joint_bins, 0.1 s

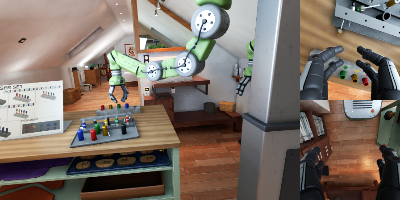R joints -9 -57 95 80 108 162 26, 356 -155 128, 0 0 -100, 0 100 0, 126, tips 18 -74 147, 18 74 147, -18 74 147, -18 -74 147. L joints 51 29 40 42 55 -146 -59, 417 628 120, -6 2 -100, -41 91 4, 28, tips 18 22 146, 18 -22 146, -18 -23 147, -18 22 147. Torso joints 726. Base. Camera -585 448 369, 97 -1 -25, -3 -100 -7

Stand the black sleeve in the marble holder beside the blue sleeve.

128 128 128 128 128 128 128 255 128 128 128 128 128 128 128 128 128 128 128 128 136 123 132 130 132 121 116 57 128 128 128 128 128 128 128 128 128 128 128 128 128 128 128 128
